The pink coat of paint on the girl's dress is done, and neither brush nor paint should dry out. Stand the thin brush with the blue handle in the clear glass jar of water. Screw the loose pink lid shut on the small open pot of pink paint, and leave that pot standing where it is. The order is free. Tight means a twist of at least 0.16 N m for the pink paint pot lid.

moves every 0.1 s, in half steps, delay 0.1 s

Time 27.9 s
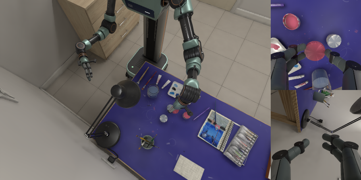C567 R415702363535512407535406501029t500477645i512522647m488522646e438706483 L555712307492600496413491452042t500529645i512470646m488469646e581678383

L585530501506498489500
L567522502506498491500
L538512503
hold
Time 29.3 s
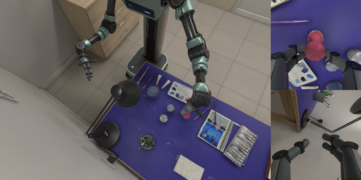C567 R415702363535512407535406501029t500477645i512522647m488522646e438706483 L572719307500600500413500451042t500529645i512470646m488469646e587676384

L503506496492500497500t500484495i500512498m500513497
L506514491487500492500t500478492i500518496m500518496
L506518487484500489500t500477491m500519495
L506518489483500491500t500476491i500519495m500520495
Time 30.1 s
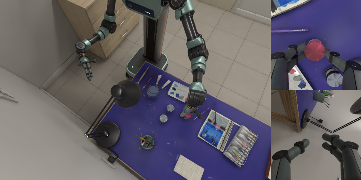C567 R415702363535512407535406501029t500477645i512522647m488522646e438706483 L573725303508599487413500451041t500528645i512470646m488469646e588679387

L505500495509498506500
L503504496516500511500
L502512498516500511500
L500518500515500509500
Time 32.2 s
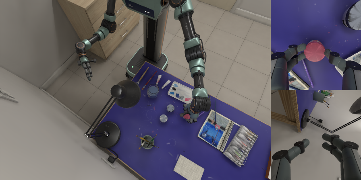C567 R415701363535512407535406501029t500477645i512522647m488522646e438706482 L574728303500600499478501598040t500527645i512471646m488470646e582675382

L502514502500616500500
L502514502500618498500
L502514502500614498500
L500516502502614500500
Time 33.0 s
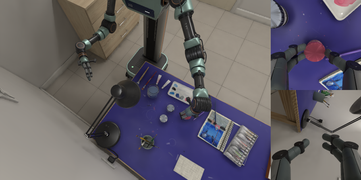C567 R415701363535512407535406501029t500477645i512522647m488522646e438706482 L575728302500600499599500514040t500528645i512471646m488470646e582675382

L500514502502608500500t500471488i500524492m500524493
L497506504502570498500t500477492i500519495m500519496
L497500504502530498500t500484495i500513497m500513497
Lt500494498i500505499m500505499
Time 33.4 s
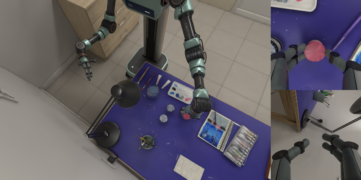C567 R415702363535512407535406501029t500477645i512522647m488522646e438706482 L575728302500600500589500454041t500528645i512471646m488470646e582675381

Lt500501500i500499500m500499500
Lt500501500i500498500m500498500
Lt500502500i500497500m500497500
L501500504t500502500i500497500m500497500
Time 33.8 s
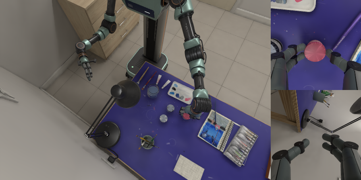C567 R415701363535512407535406501029t500477645i512522647m488522646e438706483 L575728302500600500588500453045t500531645i512469646m488468646e581675381

hold
Lt500502500
L499494504t500502500m500500501
L499484504500492500500t500502500
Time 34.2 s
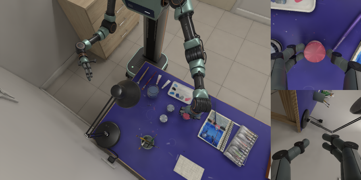C567 R415701363535512407535406501029t500477645i512522647m488522646e438706483 L575729302500600500588500453050t500533645i512467646m488466646e582675381

L499474504500484500500
L498472502498476502500t500501501
L498480502498472502500t500501501
L500488502500478500500
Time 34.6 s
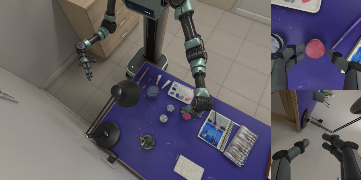C567 R415701363535512407535406501029t500477645i512522647m488522646e438706483 L575724302500600500594500465051t500534645i512466646m488466647e583674381

hold
hold
Lt500496500i500504500m500505500
Lt500495500i500505500
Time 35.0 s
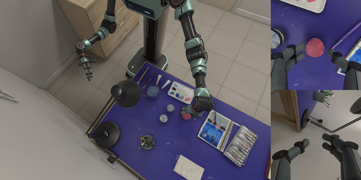C567 R415702363535512407535406501029t500477645i512522647m488522646e438706483 L575724302500600500596500472051t500535646i512467646m488466647e583674381

Lt500495500m500505500
Lt500495500i500505500m500506500
Lt500496499i500502500m500503499
Lt500486496i500510498m500511497
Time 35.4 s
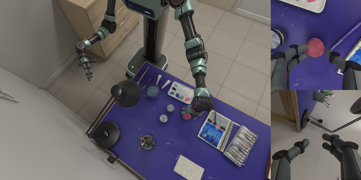C567 R415702363535512407535406501029t500477645i512522647m488522646e438706483 L575724302500600500596500471039t500529646i512472646m488473647e583674381

Lt500496499i500503499m500503499
Lt500490497i500508498m500509498
Lt500506502i500497501m500496501
hold
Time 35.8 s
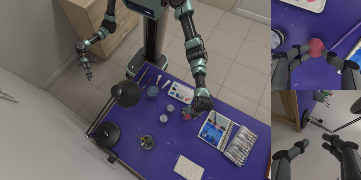C567 R415702363535512407535406501029t500477645i512522647m488522646e438706483 L575724302500600500596500471022t500519643i512479645m488480645e583674381

hold
L499500504t500504501i500497501m500496501
L499504504
Lt500502500
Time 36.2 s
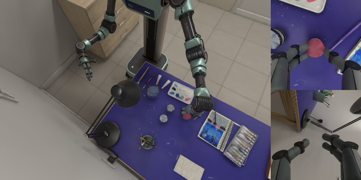C567 R415702363535512407535406501029t500477645i512522647m488522646e438706483 L575724302500600500596500471036t500527646i512474647m488474646e583674381

Li500499500
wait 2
L497502504
L497508504
L499516504
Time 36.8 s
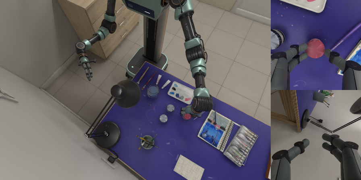C567 R415702363535512407535406501029t500477645i512522647m488522646e438706483 L575725302500600500596500471038t500528645i512473647m488473647e582674381

L501522506
L500532510500504500500
L500540510502510500500
L500542510504522499500
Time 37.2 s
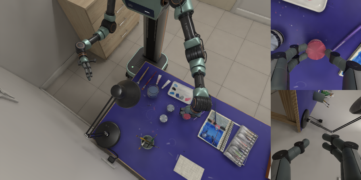C567 R415701363535512407535406501029t500477645i512522647m488522646e438706483 L574727302500600498596500470039t500529645i512473646m488474646e583675382

L501538508504534499500t500492499i500505499m500505500
L500508502500540500500t500491498i500505499m500507499
L501494504498540500500t500492498i500505499m500507499
L499494504498538500500t500492498i500505499m500507499
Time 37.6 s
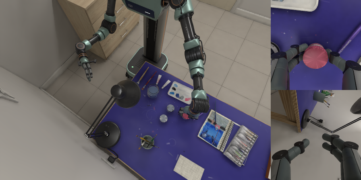C567 R415702362535512407535406501029t500477645i512522647m488522646e438706482 L574733303500600501587501451037t500528645i512475646m488472647e582677383

L500496502500538500500t500495499i500504499m500506499
L500496502500538500500t500497500i500502500m500505499
L500496502500540500500t500498500i500501500m500504499
L499496504500540500500m500503499
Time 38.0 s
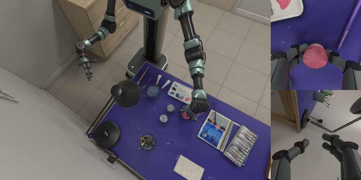C567 R415702363535512407535406501029t500477645i512522647m488522646e438706483 L574733303500600500570500428037t500528645i512475646m488472647e582677383

L499496504500540500500t500498500i500501500
L499496504498538500500i500499500m500502500
L500496502498536500500t500499500
L500498502500524500500
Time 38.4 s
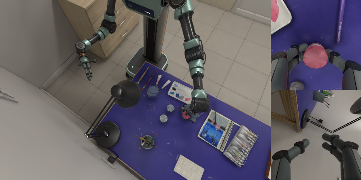C567 R415702363535512407535406501029t500477645i512522647m488522646e438706483 L574733303500600500547500411038t500529646i512474646m488472647e582677383

hold
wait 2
Lt500499500m500501500
Lt500499500m500501500
Lt500502500i500498500m500498500
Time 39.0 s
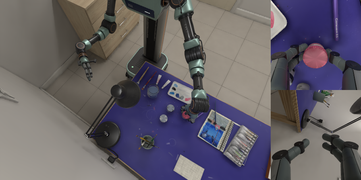C567 R415702363535512407535406501029t500477645i512522647m488522646e438706483 L574733303500600500537500407039t500529646i512474646m488472647e582677383

Lt500503500i500497500m500497500
Lt500505500i500495500m500496500
Lt500505500i500494500m500495500
hold
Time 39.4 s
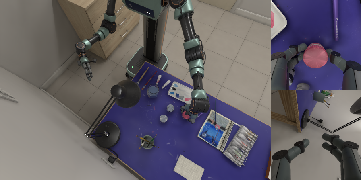C567 R415702363535512407535406501029t500477645i512522647m488522646e438706483 L574733303500600500537500407045t500532646i512471647m488469647e582677383

Lm500498500
Lm500500499
hold
L500486502
L498468502
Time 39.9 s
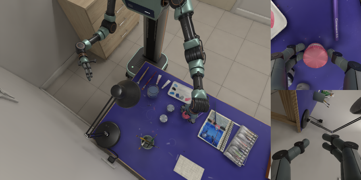C567 R415702363535512407535406501029t500477645i512522647m488522646e438706483 L574733303500600500537500407051t500535646i512467646m488466646e582677383

L496456499
L496452501
L498462502500474500500t500494499i500505500m500505500
L499482504500430500500
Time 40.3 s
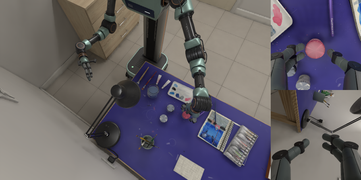C567 R415702363535512407535406501029t500477645i512522647m488522646e438706483 L574724303500600500539500408051t500535646i512467646m488466646e583675382

L501494504500400500500i500505500
L501498504500388500500t500495500i500505500m500505500
L500498502500410500500t500500501i500501500m500500501
L500498502500454500500t500492499i500506499m500506499
